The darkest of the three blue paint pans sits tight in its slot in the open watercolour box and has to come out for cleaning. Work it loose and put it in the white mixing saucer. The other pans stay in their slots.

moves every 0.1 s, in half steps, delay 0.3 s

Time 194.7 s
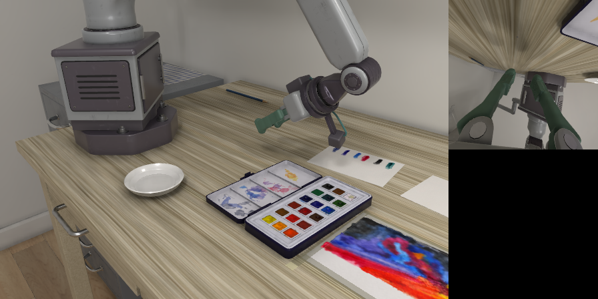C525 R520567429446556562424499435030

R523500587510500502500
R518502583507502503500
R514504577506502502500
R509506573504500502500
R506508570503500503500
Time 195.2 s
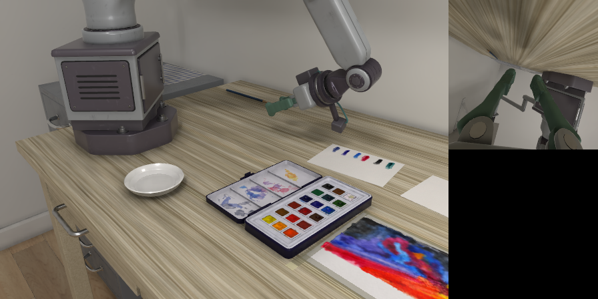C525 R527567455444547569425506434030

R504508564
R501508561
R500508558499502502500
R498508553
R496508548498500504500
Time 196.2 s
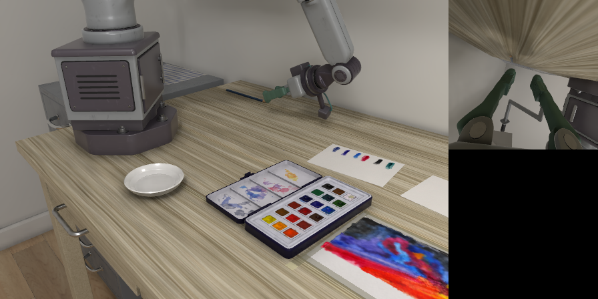C525 R528570486442543569424504435030

R494508536499500502500
R493508532497500501500
R494504519
hold
hold
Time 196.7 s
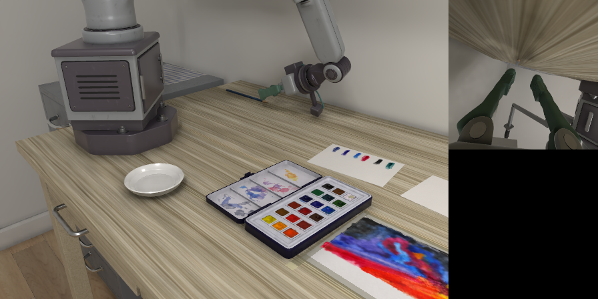C525 R526573496442544568424501435030

R500500500
R498500504499500502492
R486502524
R475506546498500499500
R469506554497500497500
R467508554497500497500
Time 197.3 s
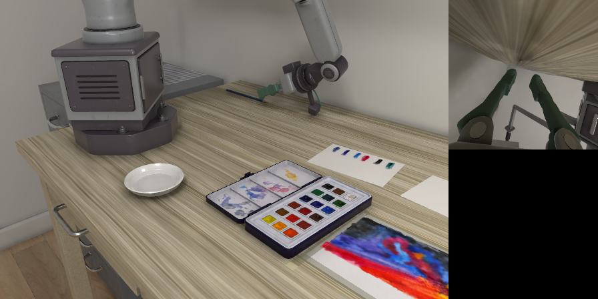C525 R524573500441544568424500435022

R469514544497500497500
R474520532495500496500
R483520521495500496500
R491516511497500497500
R496510505
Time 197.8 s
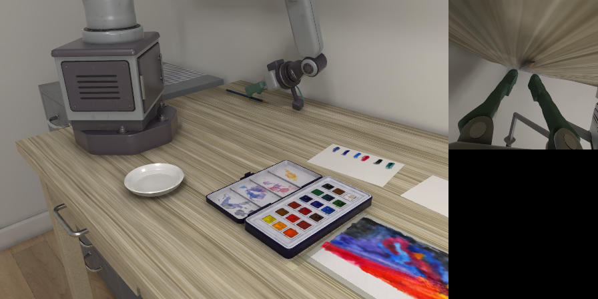C525 R517576512443547567424500435022

R497504501498500499500
hold
hold
R502504501
R502506501
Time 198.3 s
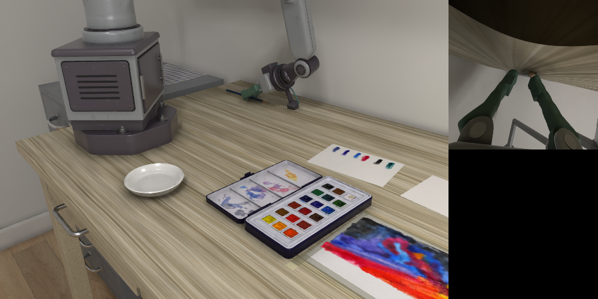C525 R515579514444550566424500435022

R502506501
hold
hold
R502504501500500500490
R502502501500500500490
R502502501498500499490
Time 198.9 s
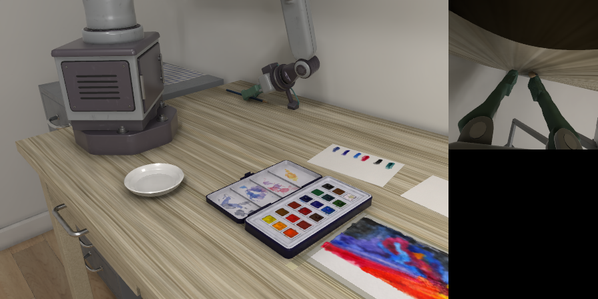C525 R515579514443550566424500435022

R498500499498500499495
hold
hold
hold
hold
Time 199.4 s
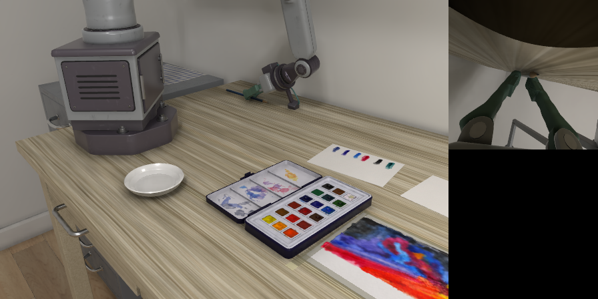C525 R515579514444550566424500435007

hold
R500496500
R500492500
hold
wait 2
R508494486502500501500
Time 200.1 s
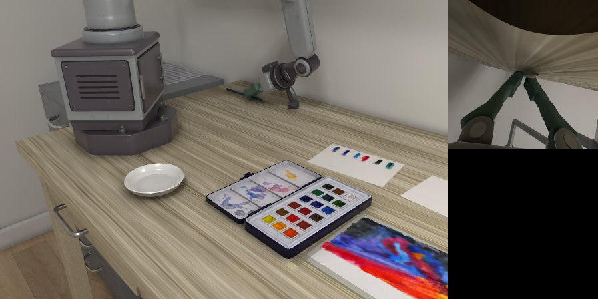C525 R515578514444550566424500435005

R514490471504502502500
R519486458503502503500
R520484452503502503500
R521482444503502503500
R521482439504504502500
